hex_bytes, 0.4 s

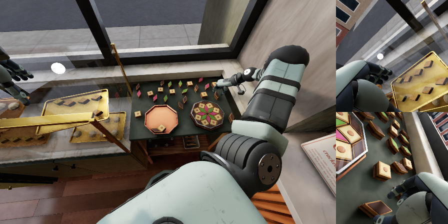R 317 585 508, 0 100 1, -88 0 47, 21, tips 13 16 104, 13 63 106, 5 36 62, -9 34 56. L -353 223 209, 0 100 0, 50 0 -87, 81, tips 13 10 103, 18 -89 104, 3 -89 105, -11 -90 102. Base. Head -30 58. Camera 615, 0 85 53, 100 0 0

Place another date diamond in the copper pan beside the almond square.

80B80088D800800800DC77FD84D80180278A8018008008008008008008058007FF800800800000800800800800800800800800800800800800800800800800800
